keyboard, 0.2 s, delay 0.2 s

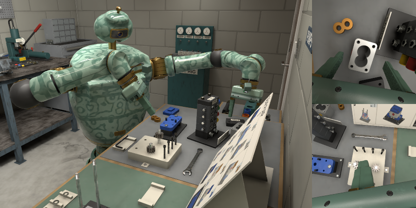R -17 331 801, 57 82 -7, -12 0 -99, 0. L 350 413 934, -12 98 -14, -81 -1 59, 87. Base. Camera 506, 0 35 93, 100 0 0

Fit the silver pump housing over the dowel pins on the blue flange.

-
